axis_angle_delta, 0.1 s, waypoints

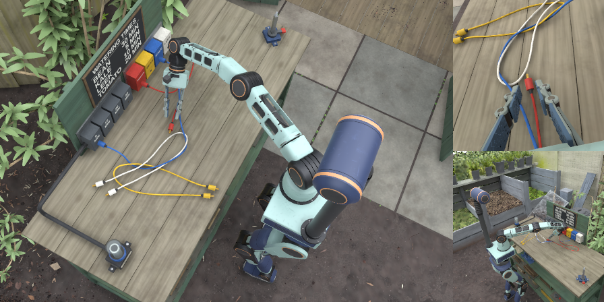R 622 -95 72, -18 59 -78, 96 30 0, 31. Base. Camera 65 707 1777, 15 -40 -90, -89 -46 6

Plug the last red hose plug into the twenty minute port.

position: -0.3 1.0 -1.5; rotation: -0.62 0.32 -0.71 0.1
base: 0.0 0.0 0.0
